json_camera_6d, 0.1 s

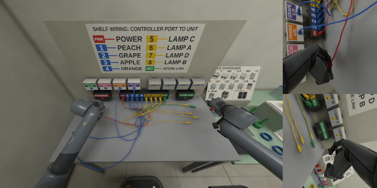R 458 95 591, 52 39 76, -24 -79 56, 16, tips 17 24 108, 26 69 109, 6 43 74, -13 40 66. L -314 115 648, -57 40 72, -61 38 -70, 2, tips 15 -33 107, 25 -57 110, 6 -45 63, -14 -43 56. Base. Camera 622, 0 -71 -70
{"right": {"position": [0.458, 0.095, 0.591], "rotation": [-0.822, 0.472, 0.319, -0.236, -0.792, 0.563], "gripper": 0.016, "thumb": [0.017, 0.024, 0.108], "index": [0.026, 0.069, 0.109], "middle": [0.006, 0.043, 0.074], "ring": [-0.013, 0.040, 0.066]}, "left": {"position": [-0.314, 0.115, 0.648], "rotation": [0.550, 0.835, -0.025, -0.608, 0.379, -0.697], "gripper": 0.002, "thumb": [0.015, -0.033, 0.107], "index": [0.025, -0.057, 0.110], "middle": [0.006, -0.045, 0.063], "ring": [-0.014, -0.043, 0.056]}, "base": [0.000, 0.000, 0.000]}

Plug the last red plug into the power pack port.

{"right": {"position": [0.458, 0.095, 0.591], "rotation": [-0.822, 0.472, 0.319, -0.236, -0.792, 0.563], "gripper": 0.016, "thumb": [0.017, 0.024, 0.108], "index": [0.026, 0.069, 0.109], "middle": [0.006, 0.044, 0.074], "ring": [-0.013, 0.040, 0.066]}, "left": {"position": [-0.314, 0.109, 0.657], "rotation": [0.419, 0.907, -0.043, -0.753, 0.320, -0.575], "gripper": 0.000, "thumb": [0.020, -0.051, 0.098], "index": [0.023, -0.037, 0.094], "middle": [0.006, -0.045, 0.063], "ring": [-0.013, -0.043, 0.056]}, "base": [0.000, 0.000, 0.000]}
